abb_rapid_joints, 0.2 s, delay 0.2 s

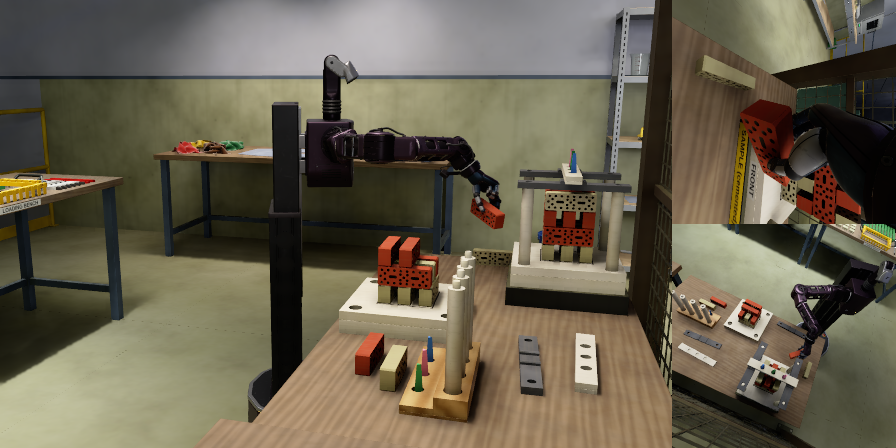R joints 112 77 -114 109 63 -61 4, 496 -391 203, 7 -51 -86, 90 40 -17, 25, tips 12 20 104, 19 59 106, 4 56 106, -8 36 47, -18 35 43. Torso joints 643. Base. Camera -58 -2349 586, 5 98 -21, 100 -5 0
MoveAbsJ [111.8,77.3,-114.2,109.2,62.7,-61.0,3.8], vmax, fine, tool0;
g_MoveTo 25.4;
Set_thumb [12.4,19.6,104.3];
Set_index [19.5,58.8,105.6];
Set_middle [4.4,56.4,105.7];
Set_ring [-8.3,35.8,46.8];
Set_little [-18.2,34.9,42.8];
Set_torso [643.3];
Set_base [0.0,0.0,0.0];

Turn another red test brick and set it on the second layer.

MoveAbsJ [111.9,77.0,-114.1,109.6,62.6,-61.5,4.2], vmax, fine, tool0;
g_MoveTo 11.0;
Set_thumb [14.7,45.3,95.5];
Set_index [17.9,43.8,101.4];
Set_middle [4.2,42.8,100.3];
Set_ring [-8.4,36.0,46.5];
Set_little [-17.7,34.0,43.6];
Set_base [-36.9,-52.9,-12.2];
